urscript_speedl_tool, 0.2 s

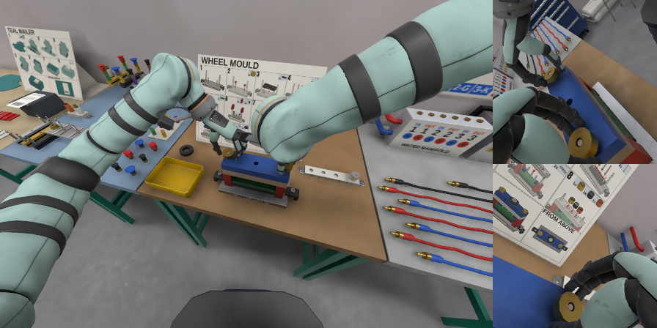R 100 316 261, 0 100 -1, 62 1 78, 33, tips 13 17 104, 20 63 106, 5 63 106. L -49 317 304, -1 100 0, -97 -1 24, 33, tips 14 -16 104, 21 -62 105, 5 -63 105. Base. Head 1 39. Camera 1303, 0 77 64, 100 0 0

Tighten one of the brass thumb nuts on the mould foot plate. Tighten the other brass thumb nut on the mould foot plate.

speedl(in_tool([0.000, -0.003, -0.002, 0.00, -0.01, -2.06]), a=5) # right
rq_move(149) # right
set_thumb([-0.006, -0.003, 0.000]) # right
set_index([0.000, 0.000, 0.000]) # right
set_middle([0.000, 0.000, 0.000]) # right
speedl(in_tool([0.002, -0.001, 0.000, 0.02, 0.01, -2.06]), a=5) # left
rq_move(148) # left
set_thumb([-0.006, -0.002, 0.000]) # left
set_index([0.000, 0.000, 0.000]) # left
set_middle([0.000, 0.000, 0.000]) # left
set_base([0.000, 0.000, 0.00])
set_head([0.00, 0.00])
